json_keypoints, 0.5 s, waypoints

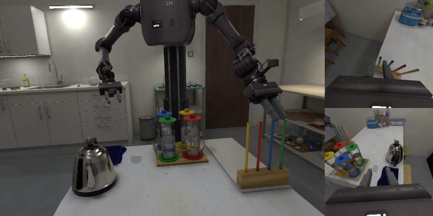R 397 -188 240, 65 54 -53, 64 -77 0, 40. L 541 470 224, 57 42 -71, 60 -80 0, 21. Base. Camera 1196 294 395, -93 -29 -22, -28 96 -4
{"right": {"points": [318.6, -253.1, 303.3, 377.9, -165.1, 239.7, 416.1, -211.2, 239.7]}, "left": {"points": [472.9, 419.3, 308.2, 553.4, 453.7, 223.6, 528.8, 486.8, 223.6]}, "base": [0.0, 0.0, 0.000]}

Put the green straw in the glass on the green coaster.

{"right": {"points": [319.1, -252.9, 303.1, 378.3, -164.8, 239.5, 416.5, -211.0, 239.5]}, "left": {"points": [486.7, 425.4, 294.6, 567.0, 459.8, 209.9, 542.4, 492.8, 209.9]}, "base": [0.0, -0.1, 0.000]}
